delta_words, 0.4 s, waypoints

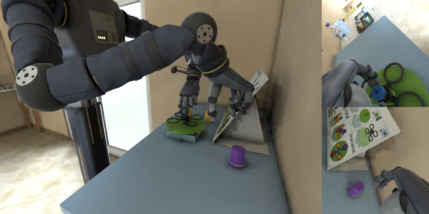R 164 152 377, 0 100 0, 93 -1 37, 60, tips 15 10 124, 24 84 125, 6 84 125, -10 40 66, -21 39 59. L 100 225 639, 0 100 1, 43 0 90, 36, tips 15 -21 124, 24 -72 125, 7 -73 125, -9 -40 66, -22 -39 60. Base. Camera 336, -1 30 95, 100 4 0

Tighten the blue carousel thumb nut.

R right 0 tipaway 0 open 1t500500500i500501500m500500500r500500500l500500499 L left 2 near 1 ccw 34 close 1t500499500i500500500m500500500r500501499l500500500 B500500500
